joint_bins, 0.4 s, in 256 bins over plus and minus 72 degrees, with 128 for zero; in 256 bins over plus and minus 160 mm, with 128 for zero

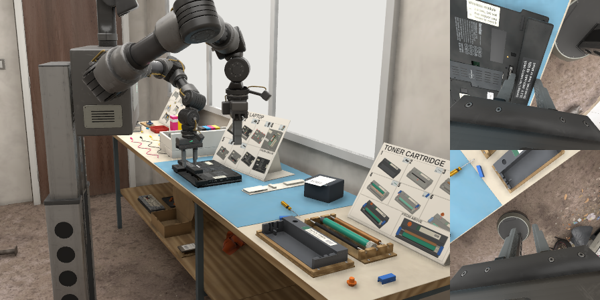R joints 127 41 -122 123 -70 19 -12, 450 -290 1143, 0 0 -100, 0 -100 0, 30. L joints 84 63 -123 126 -59 -23 -102, 330 393 884, 1 0 -100, -94 -35 0, 40. Torso joints 834. Base. Camera 258 -1688 1457, 11 97 -24, 99 -11 0

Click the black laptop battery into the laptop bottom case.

128 128 128 128 128 128 128 71 126 128 128 126 130 127 126 69 128 128 128 128
